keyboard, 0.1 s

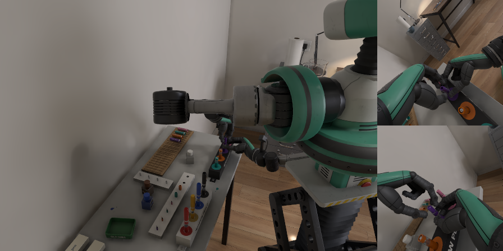R 164 766 1042, -95 21 22, 23 -1 97, 7, tips 15 35 124, 24 57 126, 6 58 125, -10 43 56, -22 42 51. L 159 729 1043, 0 100 -1, -66 -1 -76, 19, tips 15 -30 124, 24 -65 125, 6 -64 125, -10 -40 65, -21 -39 59. Base. Camera 840, 0 54 84, 100 0 0

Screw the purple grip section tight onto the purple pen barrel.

R> x7 L> q6
